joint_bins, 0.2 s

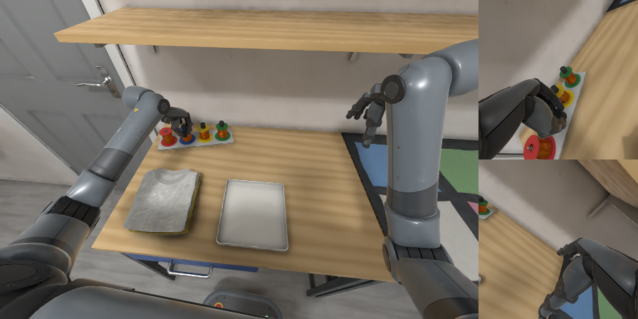R joints 34 25 -1 122 24 -115 23, 556 -252 1092, 0 0 -100, 100 0 0, 96, tips 17 -13 122, 29 106 123, 6 107 125, -18 107 121. L joints 28 42 -10 92 51 -74 -5, 653 318 921, -1 0 -100, -92 40 1, 13, tips 17 -33 123, 25 -63 124, 6 -62 124, -14 -43 57. Torso joints 649. Base. Head 9 49. Camera 127 12 1401, 65 10 -75, 15 -99 0

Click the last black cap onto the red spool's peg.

128 128 128 128 128 128 128 255 128 128 128 128 128 128 128 128 128 128 128 128 133 129 130 114 119 131 141 0 128 125 127 128 129 128 128 129 128 128 128 128 128 128 128 128 128 128
